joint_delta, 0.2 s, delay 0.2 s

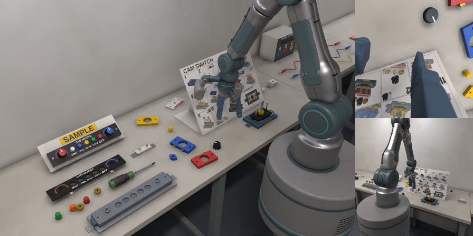R joints -12 22 132 8 22 30, 422 99 107, 5 7 -100, 43 90 8, 68. Torso joints 169. Base. Camera -496 857 956, 69 -41 -59, -51 -86 0

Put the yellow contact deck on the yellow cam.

R360552432510537304500 B500500500
